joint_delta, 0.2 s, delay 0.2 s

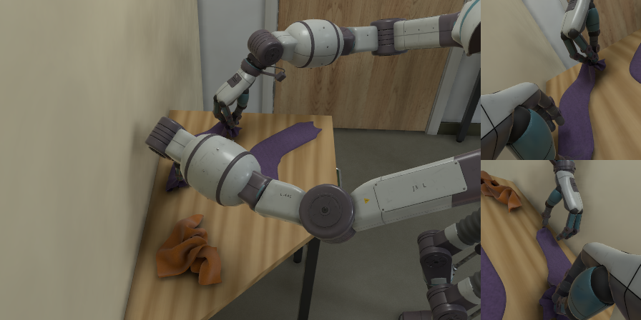R joints 58 48 -32 101 57 -64 0, 756 -281 842, 2 2 -100, 87 50 3, 0, tips 19 49 153, 28 60 154, 5 61 154. L joints 91 9 -61 50 85 -65 -52, 892 -95 836, 1 -3 -100, -17 98 -3, 55, tips 21 -20 153, 30 -96 155, 6 -95 154. Torso joints 448. Base. Camera 655 1050 2010, 4 -71 -71, -100 -6 0

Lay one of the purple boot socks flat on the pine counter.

Rt506529488i500482492m502491496 L498493502490508491475499t500500500i500501500m500500500
